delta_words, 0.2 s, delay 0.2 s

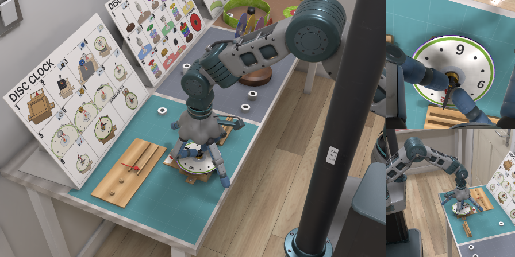R 10 875 842, -1 100 4, -83 1 -55, 12, tips 0 -16 127, 120 0 142, 0 15 127, -121 0 141. Base. Camera 920, 0 68 73, 100 1 0

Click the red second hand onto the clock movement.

R left 14 up 19 near 2 cw 1 close 1t500501500i504500497m500500500r497500497 B500500500
